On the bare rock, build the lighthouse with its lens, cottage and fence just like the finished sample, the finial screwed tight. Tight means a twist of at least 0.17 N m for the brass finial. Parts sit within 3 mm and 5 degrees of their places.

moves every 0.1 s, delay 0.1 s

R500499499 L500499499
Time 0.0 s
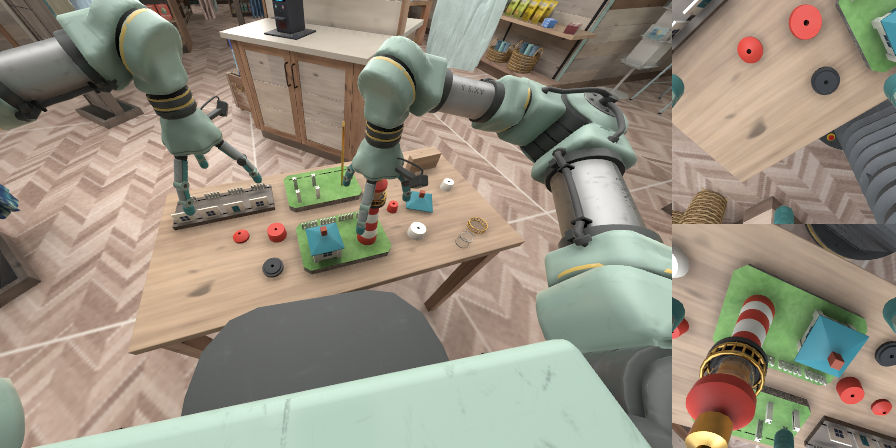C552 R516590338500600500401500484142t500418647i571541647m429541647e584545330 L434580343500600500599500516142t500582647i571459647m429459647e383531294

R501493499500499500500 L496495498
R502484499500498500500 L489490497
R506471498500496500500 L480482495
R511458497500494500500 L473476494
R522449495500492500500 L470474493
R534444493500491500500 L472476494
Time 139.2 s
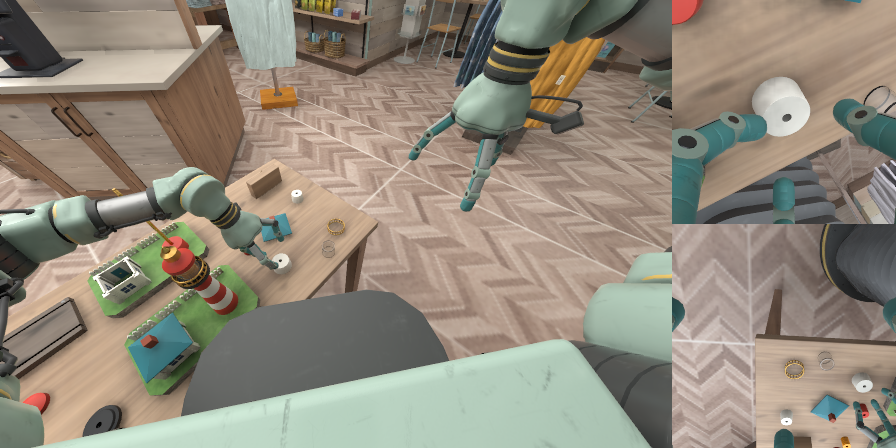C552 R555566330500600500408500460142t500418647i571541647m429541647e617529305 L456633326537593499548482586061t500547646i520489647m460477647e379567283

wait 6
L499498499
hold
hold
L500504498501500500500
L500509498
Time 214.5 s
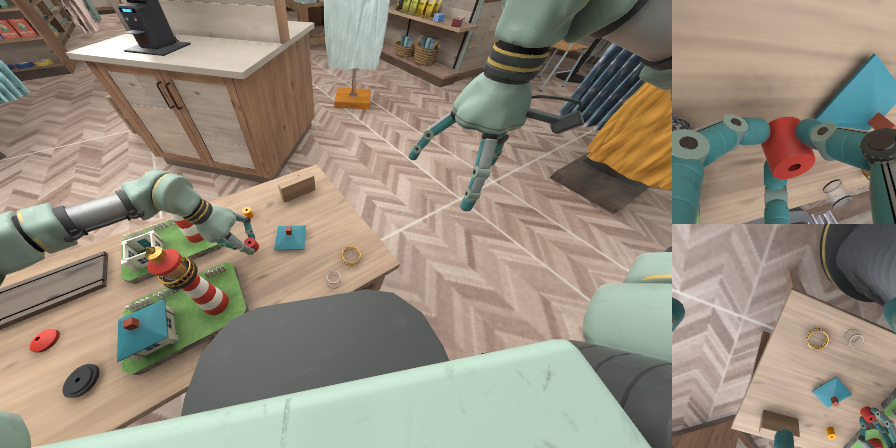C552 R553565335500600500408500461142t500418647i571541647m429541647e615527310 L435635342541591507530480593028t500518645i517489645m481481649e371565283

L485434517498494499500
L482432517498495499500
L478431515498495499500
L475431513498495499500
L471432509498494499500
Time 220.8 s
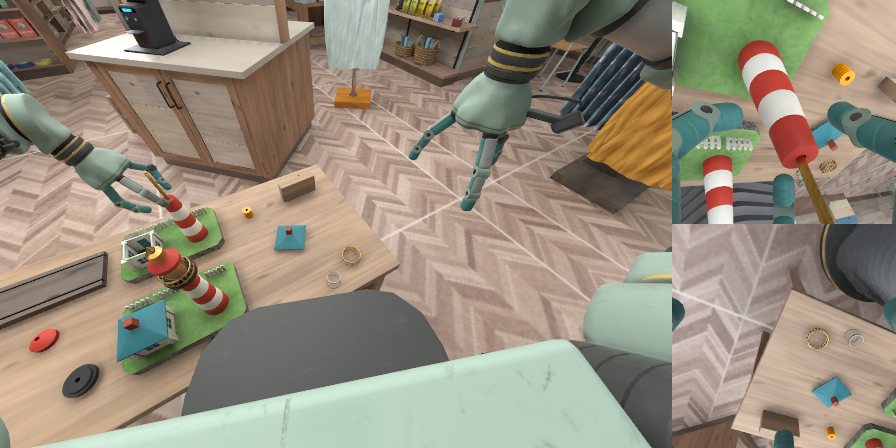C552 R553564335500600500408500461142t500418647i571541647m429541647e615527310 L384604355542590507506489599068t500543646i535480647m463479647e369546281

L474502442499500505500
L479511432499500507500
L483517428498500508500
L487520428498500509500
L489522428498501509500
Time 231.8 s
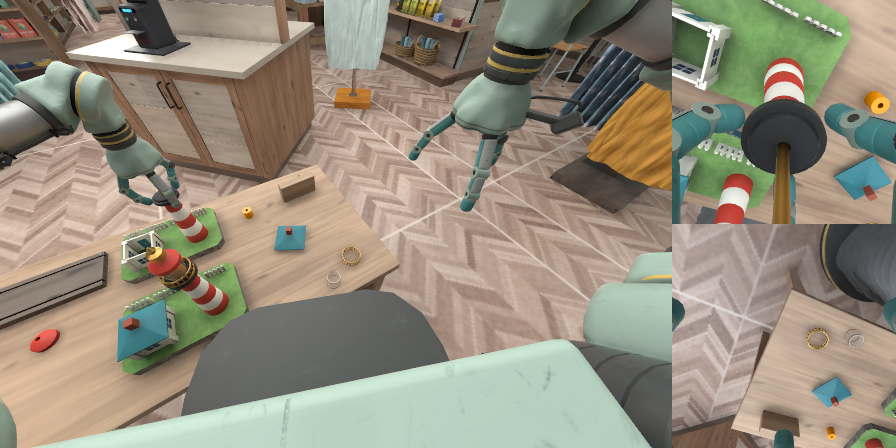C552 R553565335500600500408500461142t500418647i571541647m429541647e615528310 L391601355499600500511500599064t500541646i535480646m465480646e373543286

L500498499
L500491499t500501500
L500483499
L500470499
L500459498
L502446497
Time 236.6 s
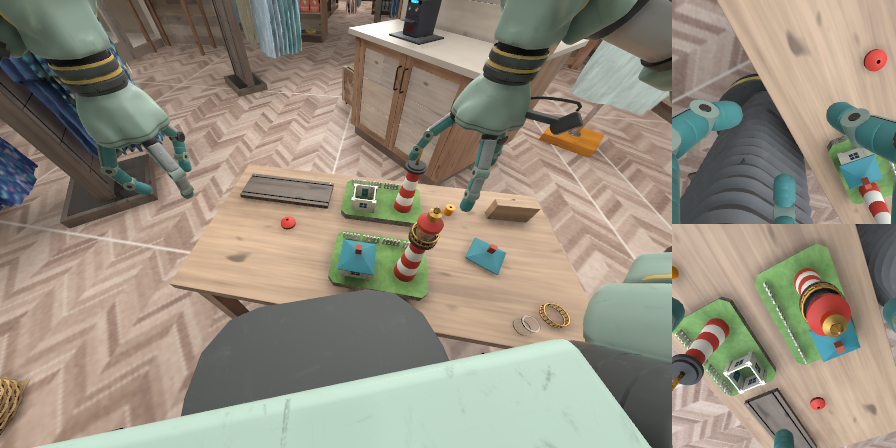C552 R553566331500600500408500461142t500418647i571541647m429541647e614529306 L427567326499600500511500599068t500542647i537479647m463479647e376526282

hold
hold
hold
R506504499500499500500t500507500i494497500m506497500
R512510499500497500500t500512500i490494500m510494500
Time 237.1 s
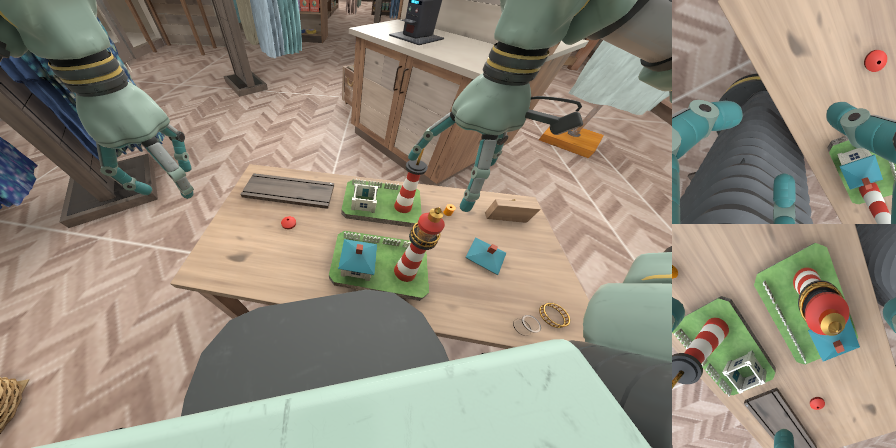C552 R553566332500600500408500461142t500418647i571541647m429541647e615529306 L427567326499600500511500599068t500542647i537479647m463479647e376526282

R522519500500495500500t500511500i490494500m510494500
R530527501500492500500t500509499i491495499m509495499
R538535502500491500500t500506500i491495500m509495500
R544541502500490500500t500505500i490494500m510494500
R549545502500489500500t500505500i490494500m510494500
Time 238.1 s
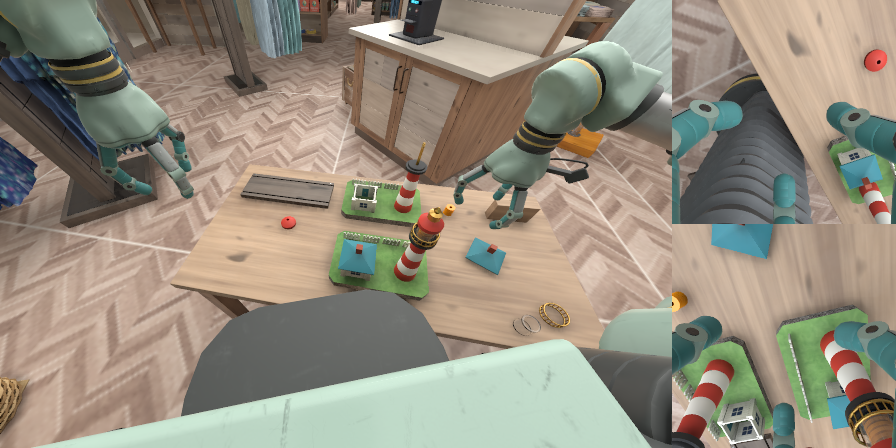C552 R580592334500600500418500443086t500444647i542524647m458524647e632545287 L427567326499600500511500599068t500542647i537479647m463479647e376526282

R550551503500489499500t500509500i489494500m511494500
R549551502500489499500t500511500i489494500m511494500
R547551502501489500500t500512500i489494500m511494500
R545550501501490500500t500512500i490495500m510495500
R540546501501490500500t500512500i495497500m505497500
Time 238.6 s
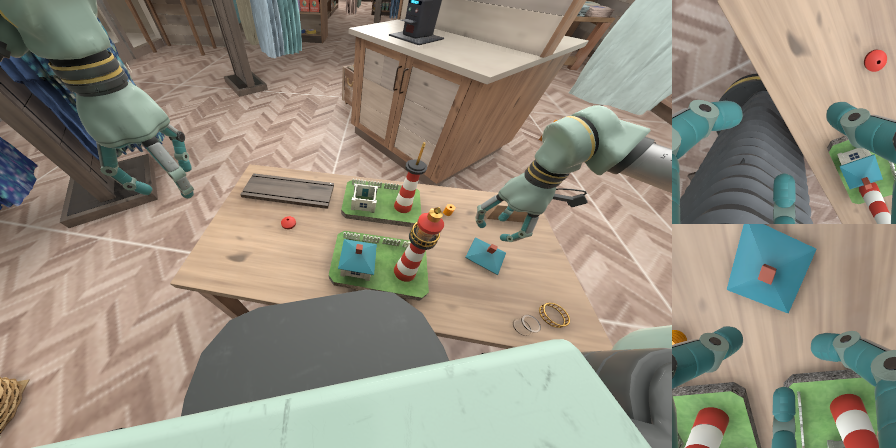C552 R599612335500600499427499431052t500459647i526515647m474515647e637552276 L427567326499600500511500599068t500542647i537479647m463479647e376526282

R533542501501490499500t500513500i496498500m504498500
R524534501501492499500t500503499i495497498m505497498
R516527500501494500500t500512495i482489491m518489491
R508517499500496500500t500503499i497498499m503498499
Rt500513496i489493494m511493494
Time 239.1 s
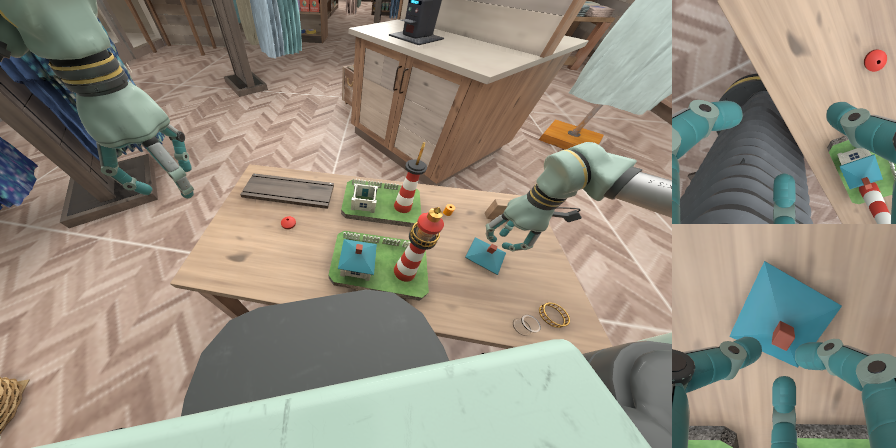C552 R612629336500600500437500423018t500476644i512507643m488507643e638554272 L427567326499600500511500599068t500542647i537479647m463479647e376526282

Rt500497502i510506504m490506504
Rt500498502
hold
hold
hold
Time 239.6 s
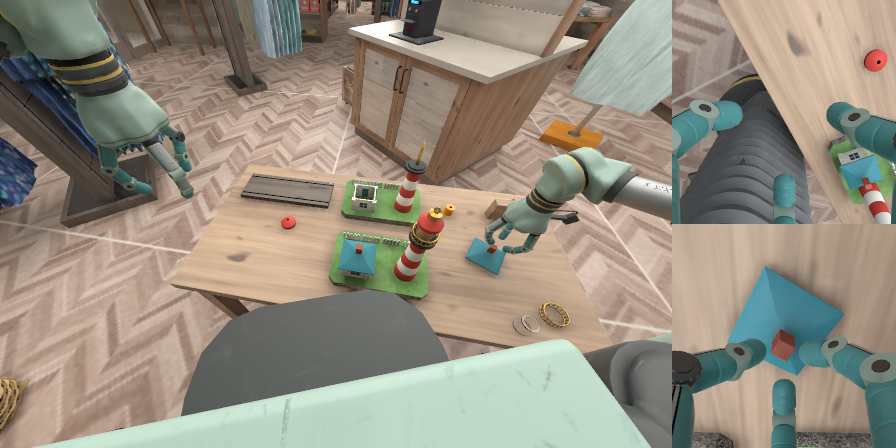C552 R612630336500600500438500422029t500477646i519511646m481511646e638555272 L427567326499600500511500599068t500542647i537479647m463479647e376526282

hold
R499498500
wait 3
R499498499
hold
hold
R499503499
R499508499
R499515498
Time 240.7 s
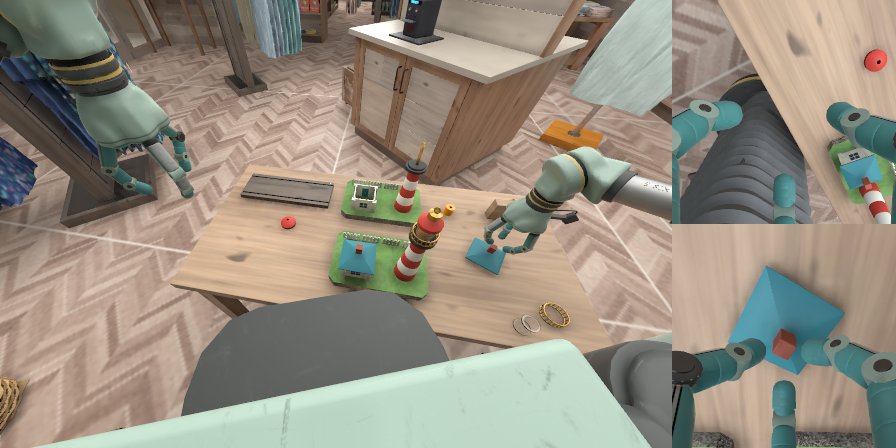C552 R612630336500600500438500422031t500477646i520512646m480512646e638555272 L427567326499600500511500599068t500542647i537479647m463479647e376526282

R499519498
R499519499
R499516499
R499510499
hold
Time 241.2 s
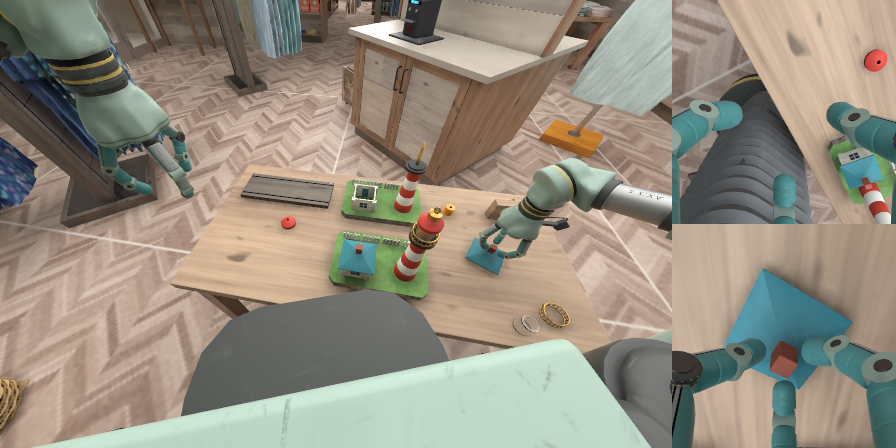C552 R612637336500600500438499422031t500477646i520512646m480512646e638556274 L427567326499600500511500599068t500542647i537479647m463479647e376526282

hold
hold
hold
Rt500504500i497498500m503498500
hold
Rt500504500i496498500m503498500
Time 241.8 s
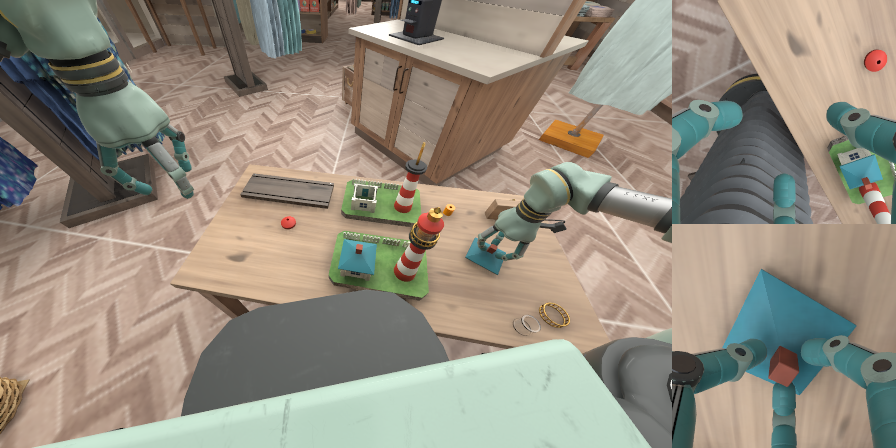C552 R612639336500600500438500422030t500477646i520511646m480511646e638556274 L427567326499600500511500599068t500542647i537479647m463479647e376526282

Rt500504500i496498500m504498500
Rt500504500
Rt500504500i496498500m504498500
Rt500504500i496498500m504498500
Rt500504500i501500500m499500500
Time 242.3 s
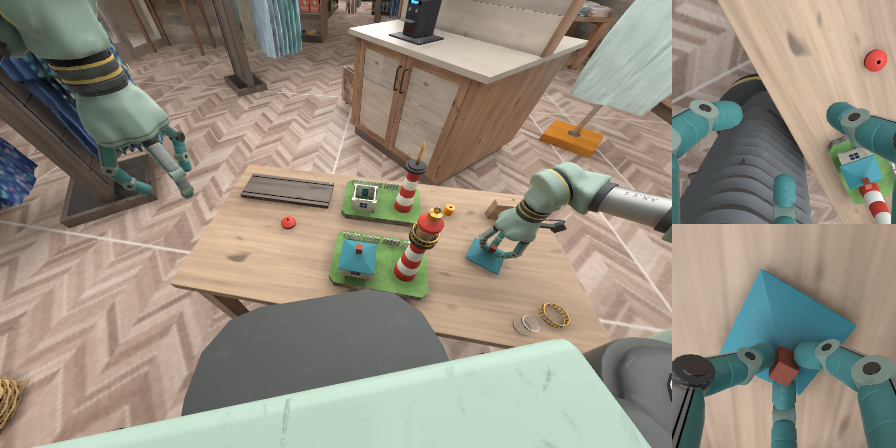C552 R612639336500600500438500422017t500485647i514508647m485509647e638556274 L427567326499600500511500599068t500542647i537479647m463479647e376526282

R500499499t500501499i497498498m503498498
Rt500506497i491495495m509495495
Rt500509495i484492492m516491492
Rt500511494i483491491m517491491
R499494499i484492491m516493491
R498488499i484493491
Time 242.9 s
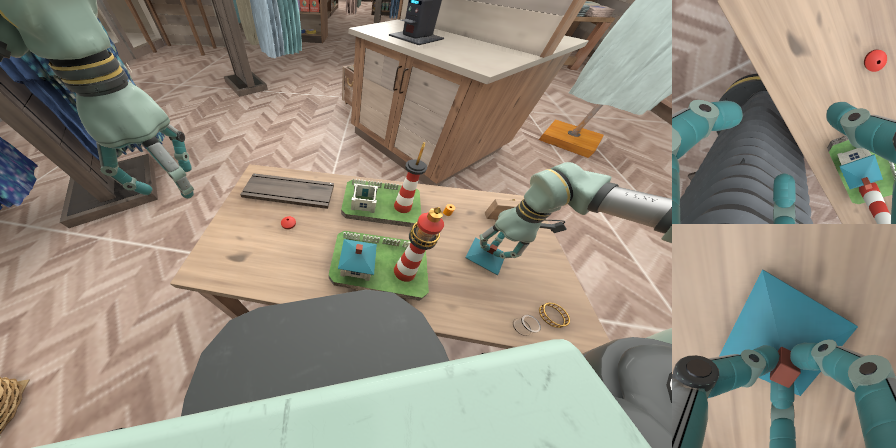C552 R612639336500600500438500422012t500487645i513507646m486506646e638556274 L427567326499600500511500599068t500542647i537479647m463479647e376526282

R497478499m516494491
R494468498501499500500t500509496
R489456497501498500500
R484445497500497500500
R478438497500496500500
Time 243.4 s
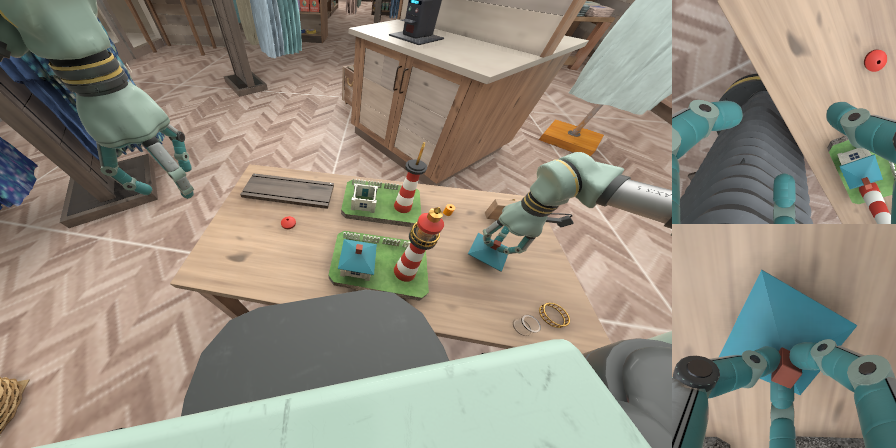C552 R611633336500600500438500422011t500488645i513506646m487506646e638555272 L427567326499600500511500599068t500542647i537479647m463479647e376526282

R473433497500495500500
R469432497500494500500i483495491m517495491
R465431498500494500500e493484520 Le501500501
R463432499500494500500
R461433501500494499500
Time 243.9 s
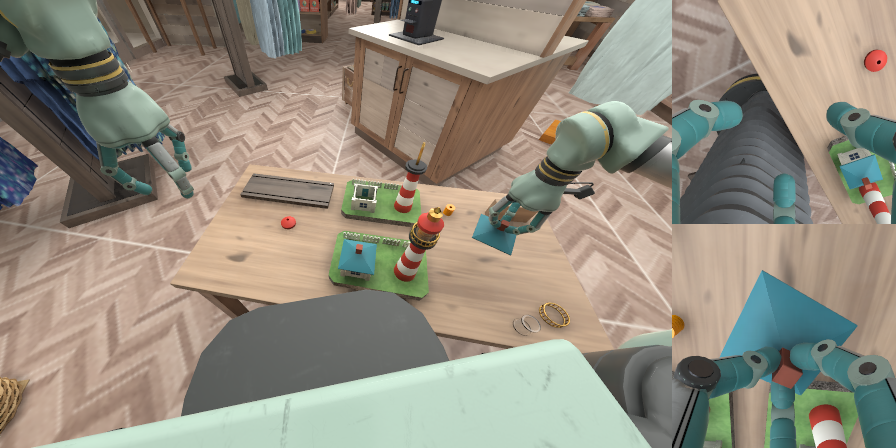C552 R601607335499600501443500418011t500489645i513507646m487507646e638551274 L427567326499600500511500599068t500542647i537479647m463479647e376526282

R458435502499493499500
R456437504499493500500
R453440506499494500500
R450442509500494500500
R447447512500494500500
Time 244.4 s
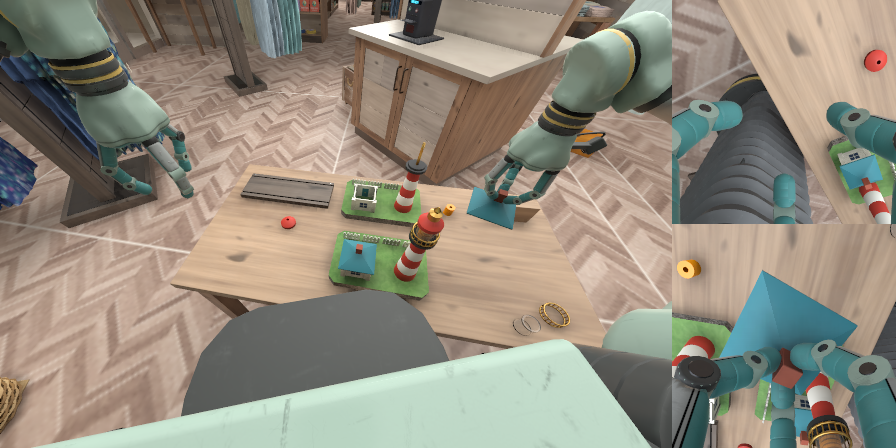C552 R586583337500600501451500413011t500489645i513507646m487507646e632542286 L427567326499600500511500599068t500542647i537479647m463479647e376526282

R444451516500494500500
R441458521500494500500t500507496i482495491m518495491
R439466526500494500500
R437477531500494500500
R438490536500494500500
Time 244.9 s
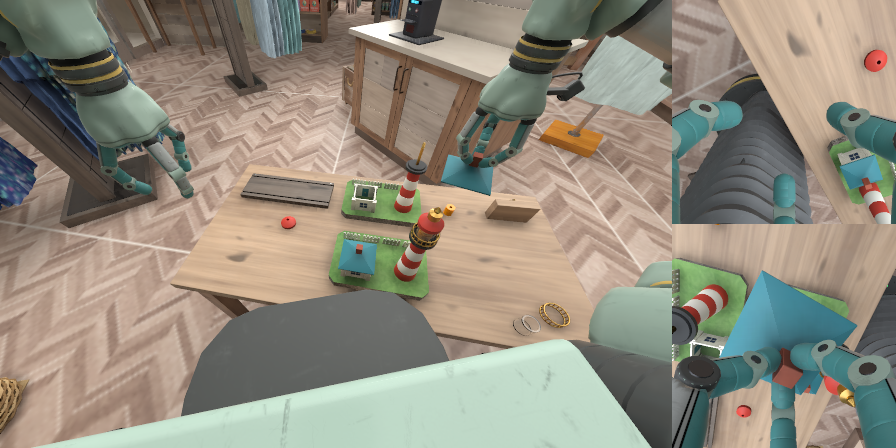C552 R567567343500600500457500410011t500489645i513507646m487507646e618530303 L427567326499600500511500599068t500542647i537479647m463479647e376526282

R440504539500493500500
R444517542500493501500
R450529543501493501500
R456538543501494501500
R462546541501494500500t500506497i482495490m518496491
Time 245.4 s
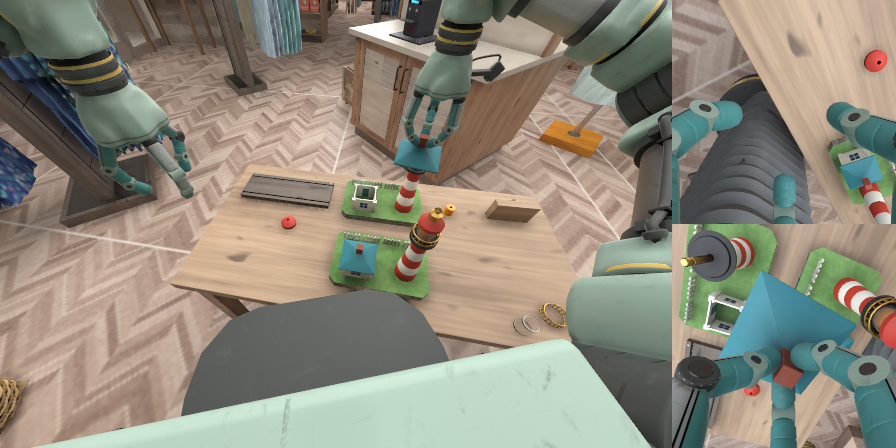C552 R543567359500600499466500406011t500489645i513507646m487507646e598527319 L427567326499600500511500599068t500542647i537479647m463479647e376526282

R467551540501494500500
R471556538501494500500
R475559537501494500500i482496491
R479561534501494500500
R483563531501494500500
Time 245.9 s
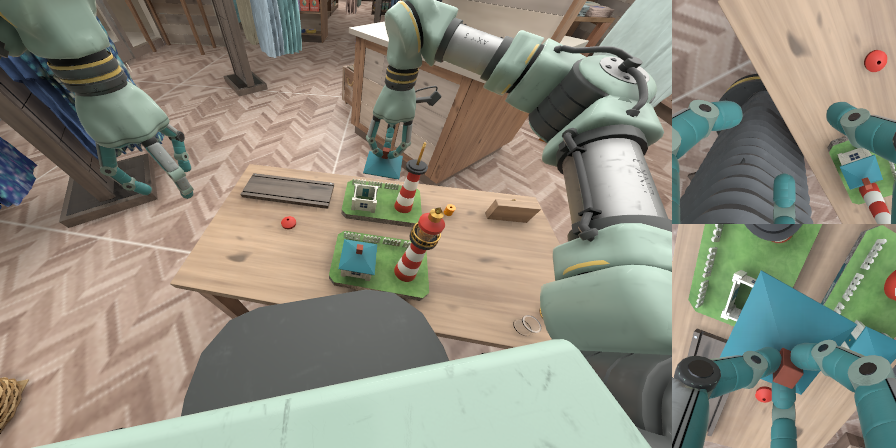C552 R530586374500600500473500404011t500489645i513507646m487507646e583538329 L427567326499600500511500599068t500542647i537479647m463479647e376526282

R487561526501494501500t500505498
R491557521501495501500
R495548515501496501500
R497538509501497500500t500505497i481496490
R499526504
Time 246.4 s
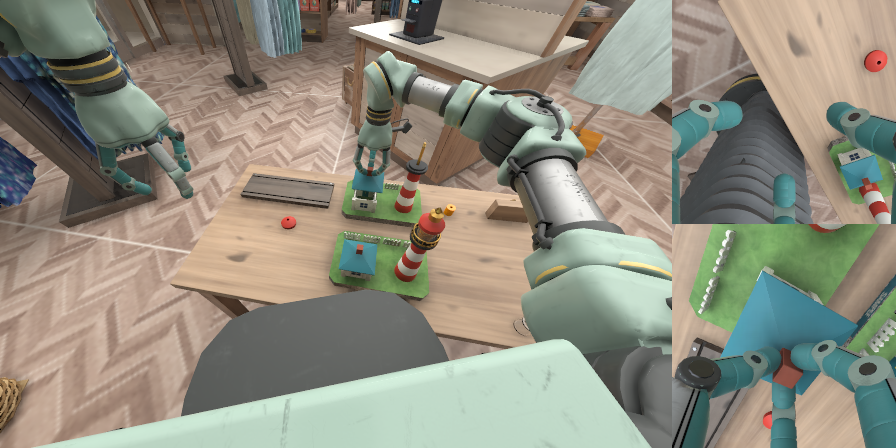C552 R524609383500600500479500402011t500489645i513507646m487507646e572551331 L426566325499600500512500599068t500542647i537479647m463479647e375526281

R499515501
hold
hold
Rt500504498
Ri481497490
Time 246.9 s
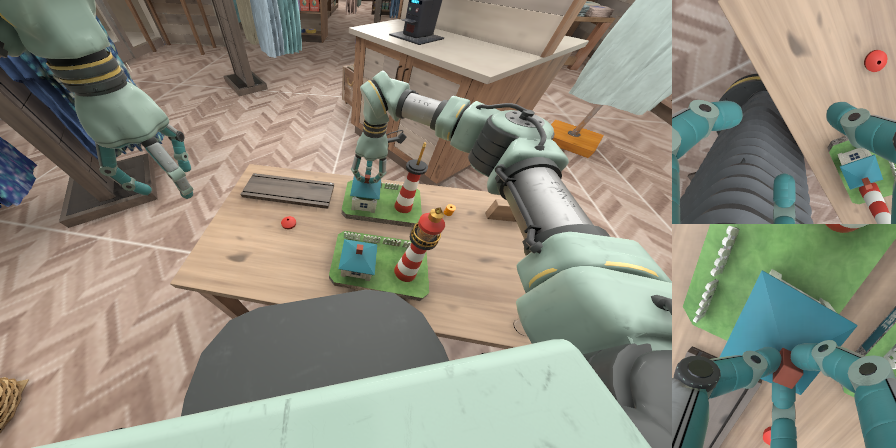C552 R523616385500600500481500402011t500489645i513507646m487507646e570555331 L426566325499600500512500599068t500542647i537479647m463479647e375526281

hold
Rm519496490
hold
R502499498
hold
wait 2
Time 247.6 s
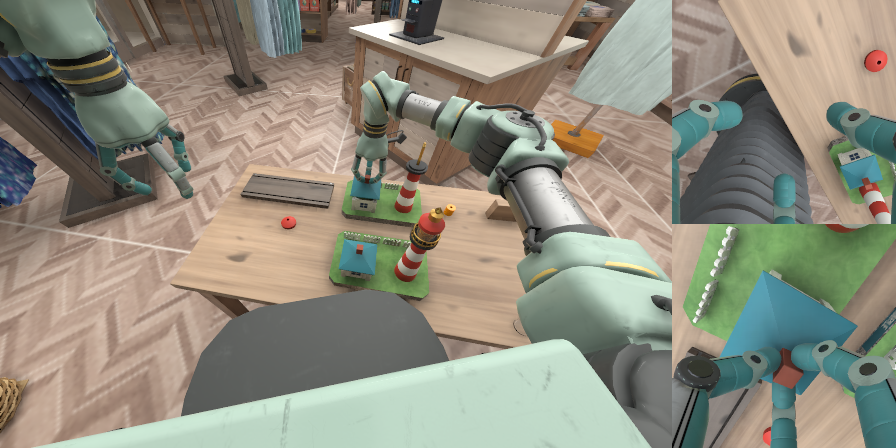C552 R523616385500600500481500402012t500489645i513507646m487507646e571555331 L426566325499600500512500599068t500542647i537479647m463479647e375526281

R501498499t500503498
Rm519497490
hold
Rt500503499
R500501500498500500500
R500504501496500501500
R499507501
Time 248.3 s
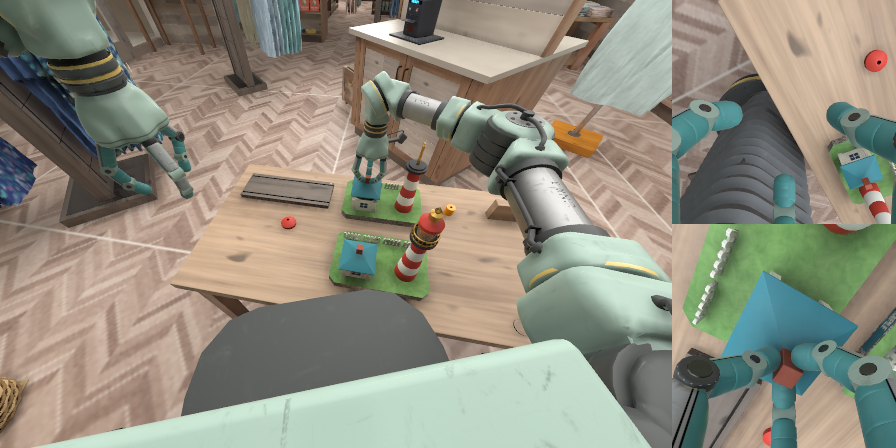C552 R524616385500600500481500402012t500489645i513507646m487508646e571555331 L426566325499600500512500599068t500542647i537479647m463479647e375526281

R500509500497500500500
R500509499
R501508499
R501507499
R501506499
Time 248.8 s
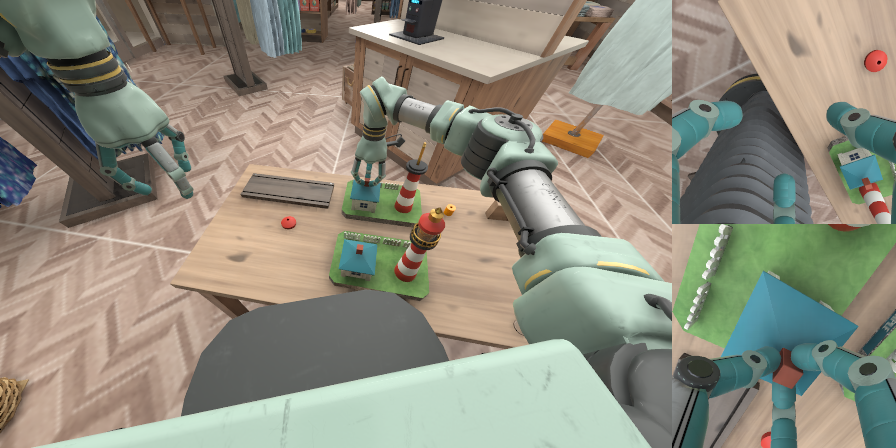C552 R523620385500600496481496402012t500489645i513507646m487508646e568557332 L426566325499600500512500599068t500542647i537479647m463479647e375526281

hold
hold
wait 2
R500499498t500502500i490498496m510498496
Rt500499500i499500500m501500500
Rt500498500i501501500m499501500
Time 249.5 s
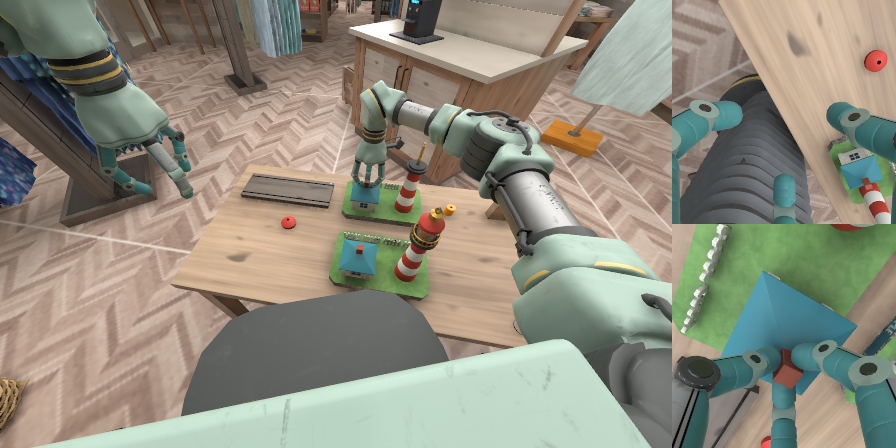C552 R523621385500600496481496402012t500488645i513507646m486508646e568558332 L426566325499600500512500599068t500542647i537479647m463479647e375526281

Rt500497500i502501500m498501500
Rt500496500i503502500m497502500
Rt500491501i507505500m493505500
Rt500488501i509506500m491506500
Rt500490501i507504500m493504500
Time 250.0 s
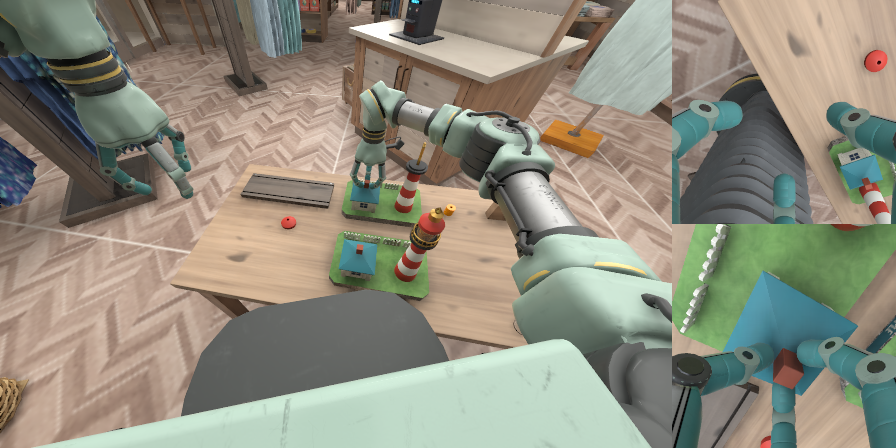C552 R523622385500600496481496402026t500481646i519511646m481511646e568558332 L426566325499600500512500599068t500542647i537479647m463479647e375526281

Rt500494500
Rt500497500
R501494499
R501487499
R501476498
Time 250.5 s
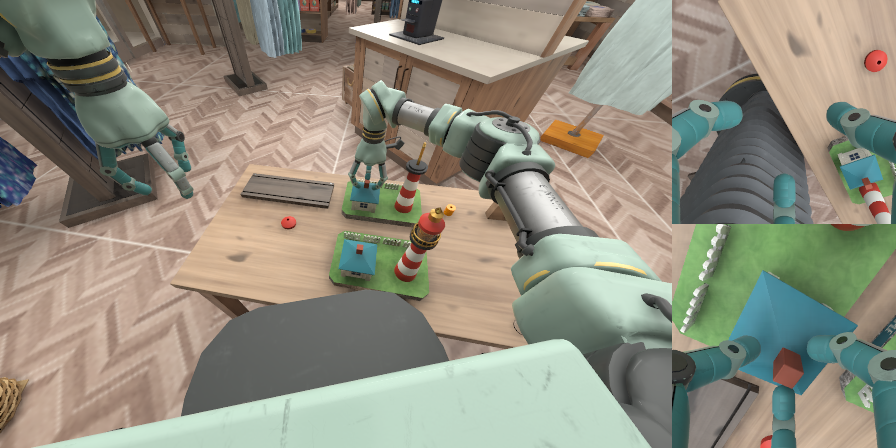C552 R523621385500600496481496402040t500472646i524514646m476514646e568558332 L426566325499600500512500599068t500542647i537479647m463479647e375526281

R502464495
R506456487500499500500
R512450474
R520453461500498500500
R528458449500498500500
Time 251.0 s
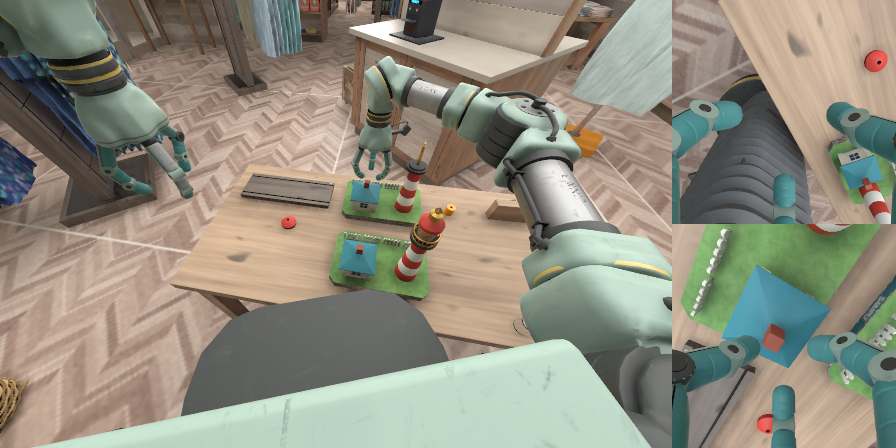C552 R525607381500600497482497402040t500472646i524514646m476514646e572550331 L426567325499600500512500599068t500542647i537479647m463479647e375526281

R536468444500497500500
R544477442500497500500
R551487445500497500500
R557497450500497500500
R562507459500497500500
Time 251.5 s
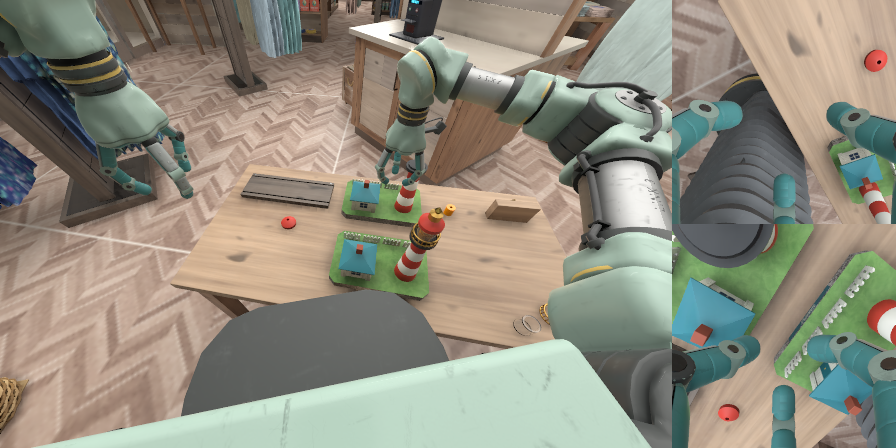C552 R540598363500600498486498401040t500472646i524514646m476514646e595544324 L427567326499600500511500599068t500542647i537479647m463479647e376526282

R565516470500497500500
R567524483500497500500
R566530495500497500500
R564535507501497500500
R561538517501497500500
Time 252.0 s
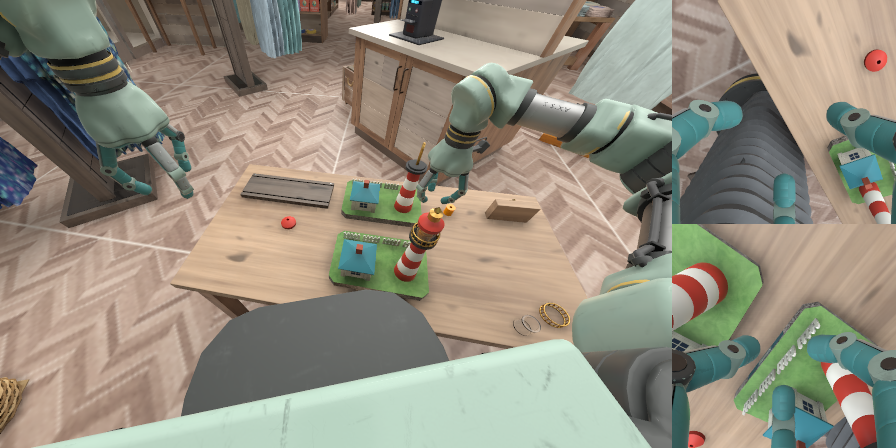C552 R565605355500600498490498401040t500472646i524514646m476514646e616548309 L427567326499600500511500599068t500542647i537479647m463479647e376526282

R557540525
R553541532501497500500
R549542536
R545543540501497499500
R539541539502497499500
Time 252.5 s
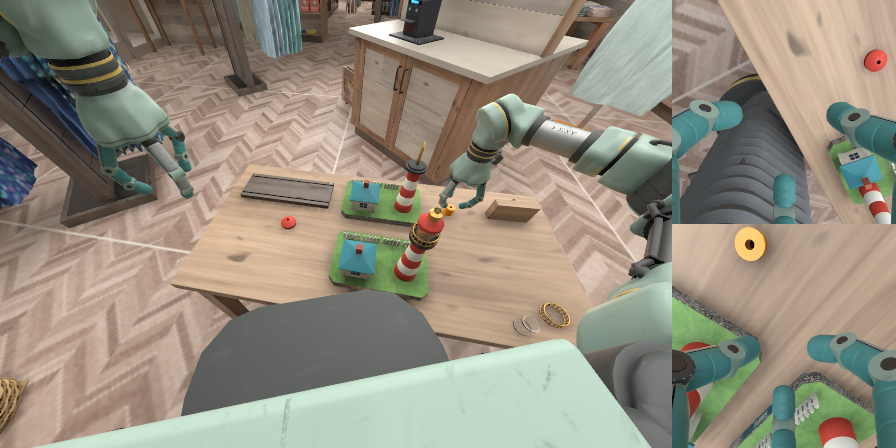C552 R586621365499600499493499400040t500472646i524514646m476514646e621554304 L427567326499600500511500599068t500542647i537479647m463479647e376526282

R532538537502497499500
R525532531
R517526523502498500500
R511519515
R505511508501499500500
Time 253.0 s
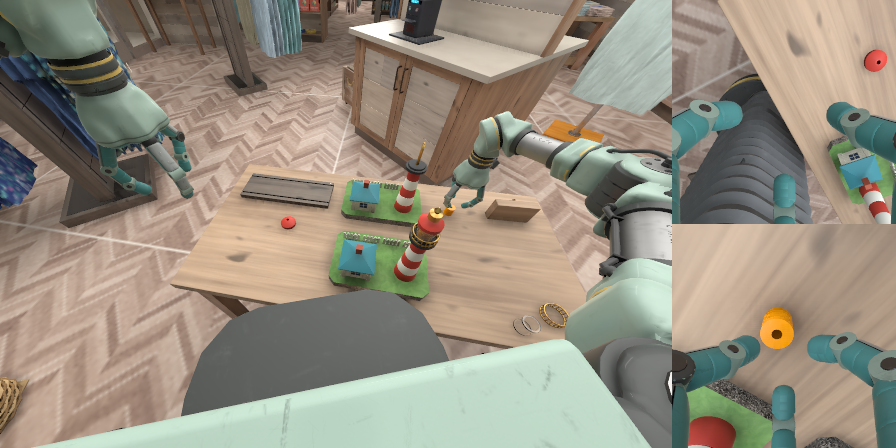C552 R597635378499600500497500400040t500472646i524514646m476514646e614561310 L427567326499600500511500599068t500542647i537479647m463479647e376526282

hold
R500500500
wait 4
R499498499
R498498499
hold
hold
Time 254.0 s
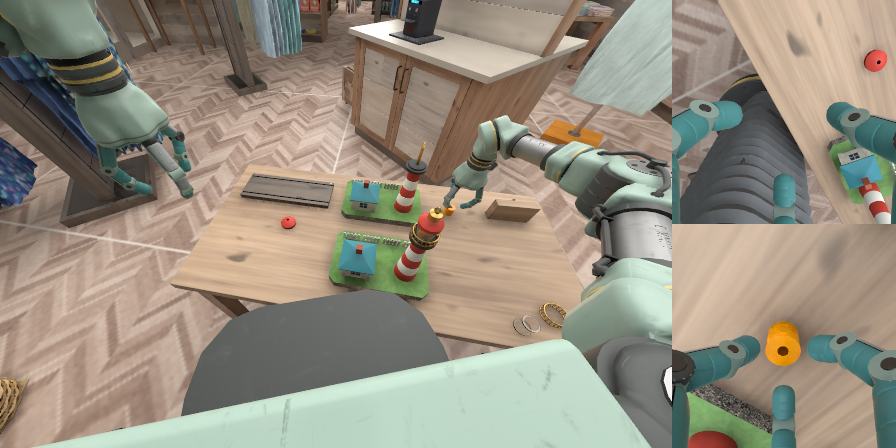C552 R598637380499600500497500400040t500472646i524514646m476514646e613563312 L427567326499600500511500599068t500542647i537479647m463479647e376526282

R499498499
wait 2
R500503499
R500508499500501499500
R500515499
R499519499
R499520499
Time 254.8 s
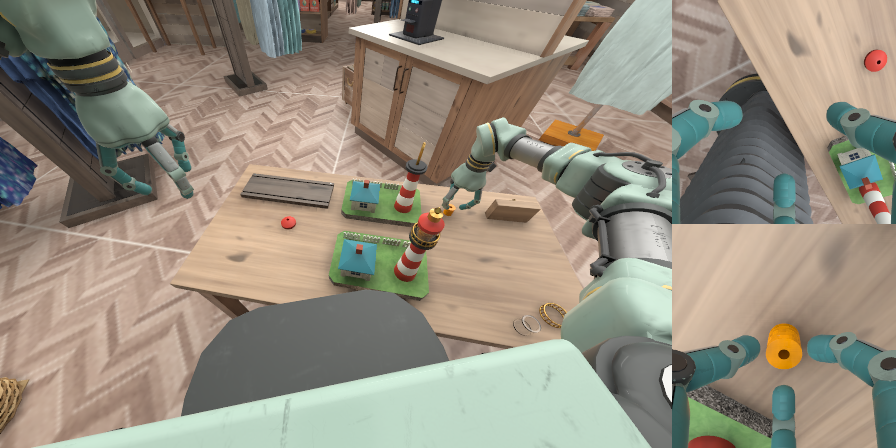C552 R598639380500600500497500400040t500472646i524514646m476514646e612564312 L427567326499600500511500599068t500542647i537479647m463479647e376526282

R499517499
R500511499
hold
hold
hold
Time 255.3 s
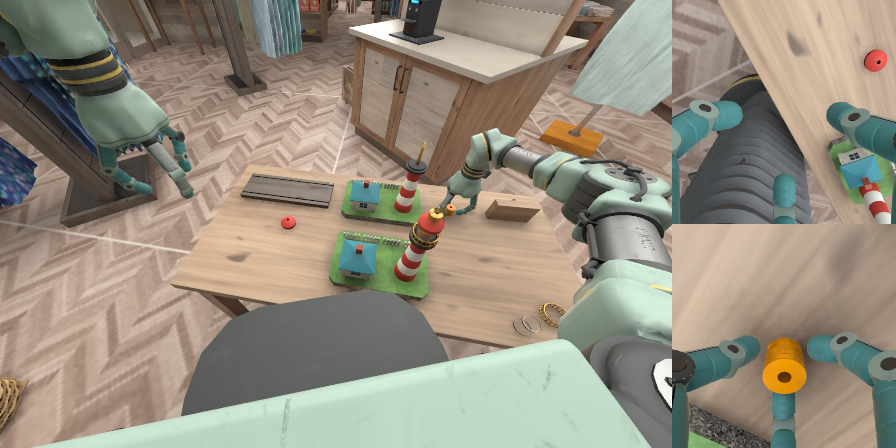C552 R598645380500600500496500400040t500472646i524514646m476514646e610567313 L427567326499600500511500599068t500542647i537479647m463479647e376526282

hold
Rt500508500i493496500m507496500
Rt500501500i498499500m502499500
Rt500505498i492496497m507496497
Rt500505500i496498500m504498500
Rt500504501
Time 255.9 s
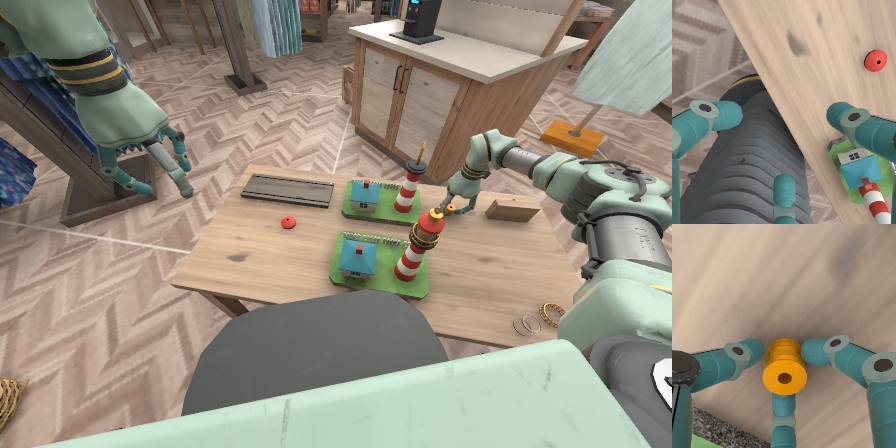C552 R598646380500600500497500400031t500476646i520511646m480512646e610567313 L427567326499600500511500599068t500542647i537479647m463479647e376526282

Rt500500501i503502501m497502501
Rt500502498i495497497m504498497
Rt500507496i489494494m510494495
Rt500511495i485491493m515492493
Rm513493495
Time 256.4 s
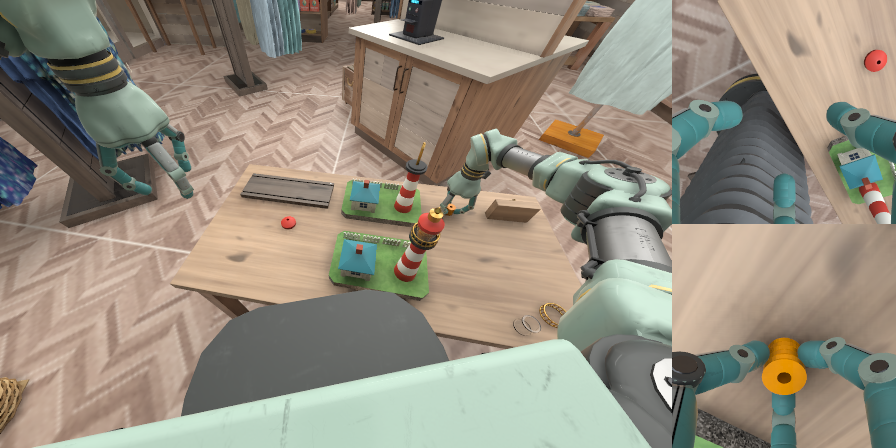C552 R598646380500600500497500400024t500480645i517510645m482509645e610567313 L427567326499600500511500599068t500542647i537479647m463479647e376526282

R499494498t500510496
R498488498t500510496m513494495
R496478497m514493494
R493467495t500511496i486492493
R488455492i485492493m514493493
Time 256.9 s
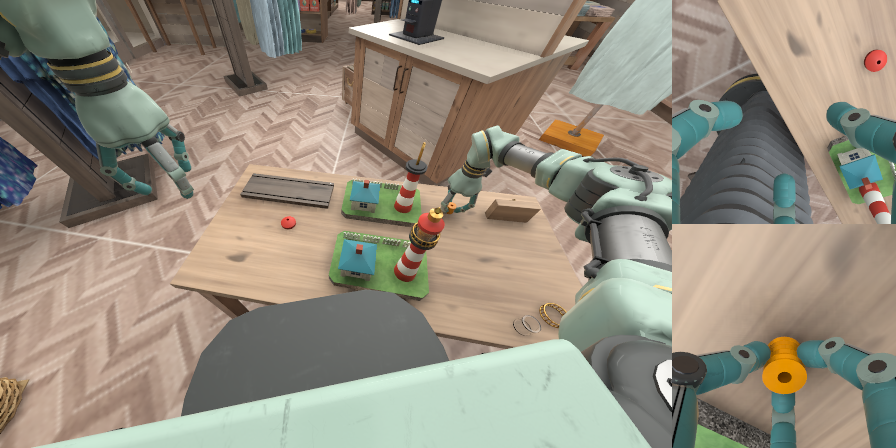C552 R597643380500600500497500400023t500480645i517509645m483509646e611566312 L427567326499600500511500599068t500542647i537479647m463479647e376526282

R482445489
R476437487t500511495i484491492m515492492
R473432485
R470430485
R468430485
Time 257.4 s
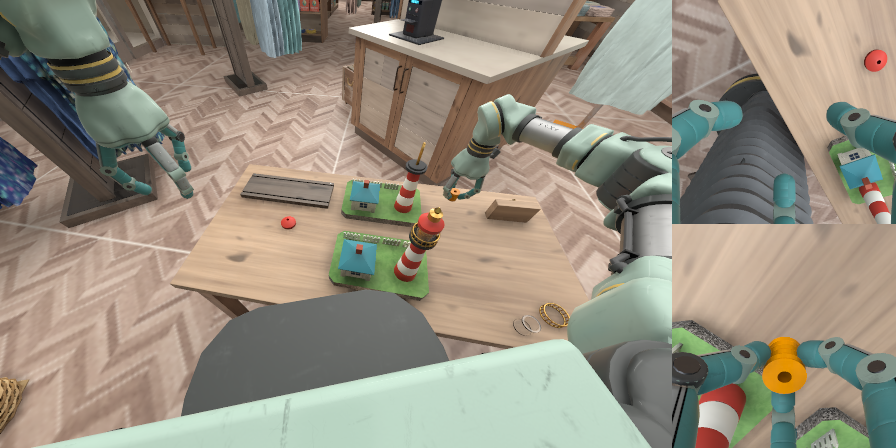C552 R590622376500600501497501400023t500481646i517509646m483509646e615556310 L427567326499600500511500599068t500542647i537479647m463479647e376526282

R465431485
R463432485
R461433487499499500500
R459433489
R456436493
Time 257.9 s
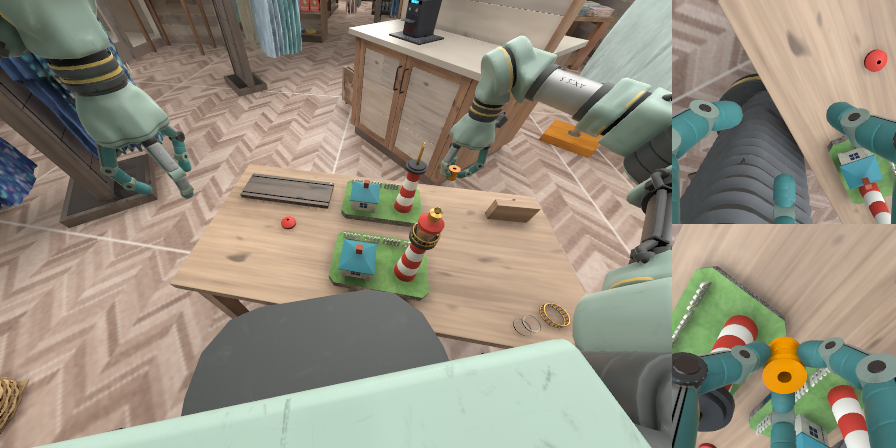C552 R577596371500600500497501400023t500481646i517509646m483509646e614544310 L427567326499600500511500599068t500542647i537479647m463479647e376526282

R453439497
R452448505
R454461513
R461476520
R471489522
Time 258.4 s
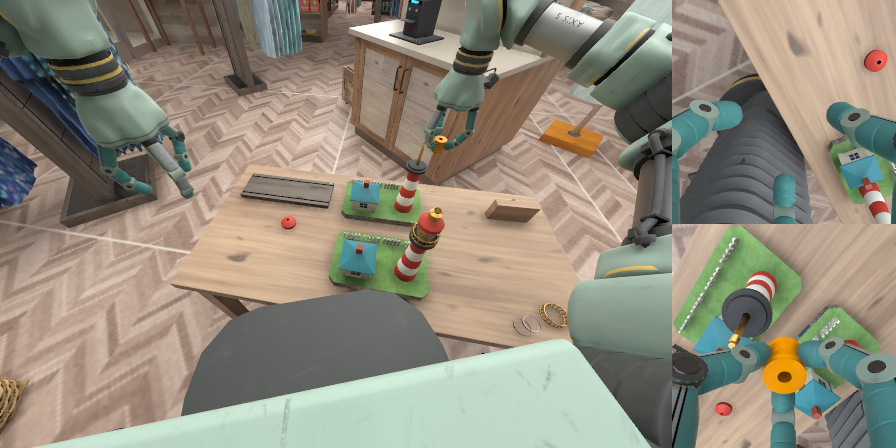C552 R560576373500600500497500400023t500481646i517509646m483509646e603532317 L427567326499600500511500599068t500542647i537479647m463479647e376526282

R482497519
hold
hold
hold
hold
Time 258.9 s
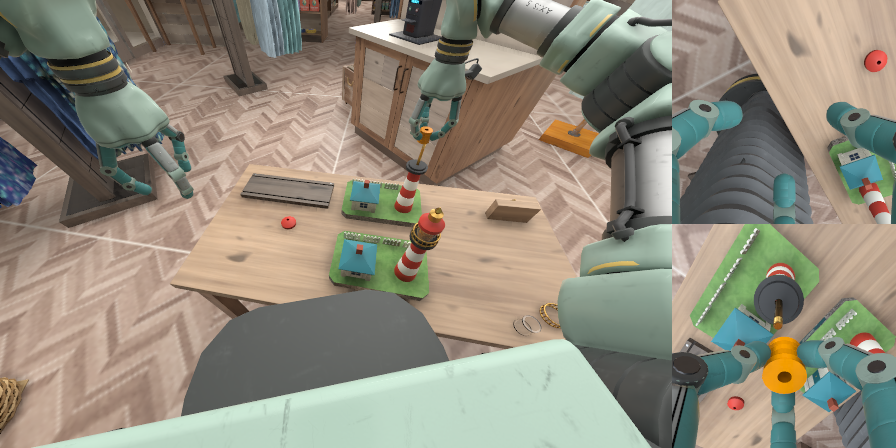C552 R554575378500600499497499400023t500481646i517509646m483509646e594529322 L427567326499600500511500599068t500542647i537479647m463479647e376526282

hold
Rm516493492
R502499501
R506500505
R509502508500500501500
R510504508
R508506506
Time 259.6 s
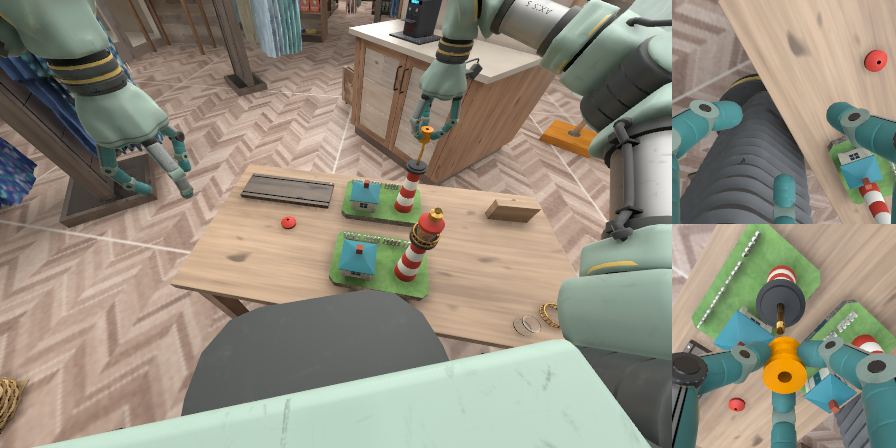C552 R555575380500600500497500400023t500481646i517509646m483509646e594529322 L427567326499600500511500599068t500542647i537479647m463479647e376526282

R505507504
R502508501
R500508499
R500509499
R500512499
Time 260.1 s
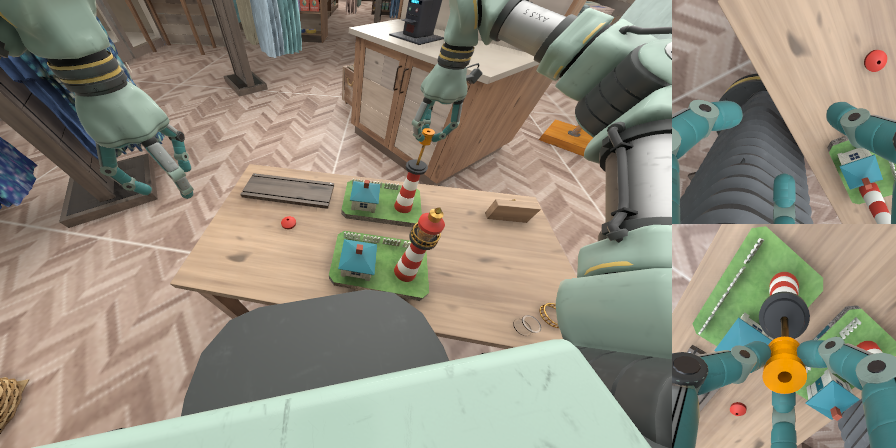C552 R557578382499600499497499400023t500481646i517509646m483509646e594531323 L427567326499600500511500599068t500542647i537479647m463479647e376526282

R500518499
R500525498
R500530498
R500533499
R500530498
